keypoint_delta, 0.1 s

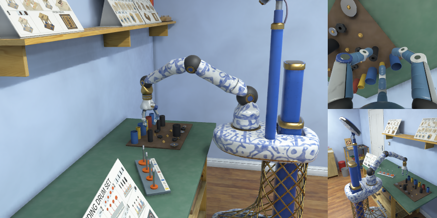R -109 623 1841, 1 100 0, -100 1 -8, 49, tips 0 -33 147, 28 16 147, -28 16 147. Base. Camera 772, -1 28 96, 100 3 0

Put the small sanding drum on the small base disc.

R505515541502501501493500501i500500500m500500500 B500500500
